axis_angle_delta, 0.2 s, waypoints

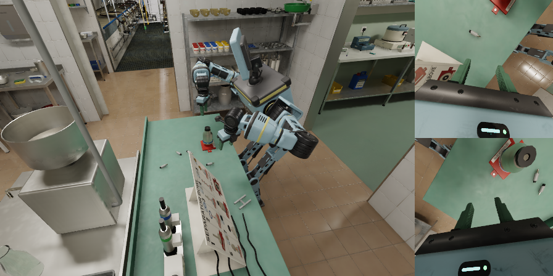R 434 -44 194, 0 1 -100, 63 78 1, 48. L 421 326 196, 6 -24 -97, -96 -26 1, 58. Base. Camera 728 1057 875, -21 -75 -62, -96 29 -2

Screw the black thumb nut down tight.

right position: -0.6 -5.3 0.2; rotation: -0.72 0.67 0.16 0.2
left position: 0.0 0.0 0.1; rotation: 0.73 -0.68 0.04 0.1
base: 0.0 0.0 0.0
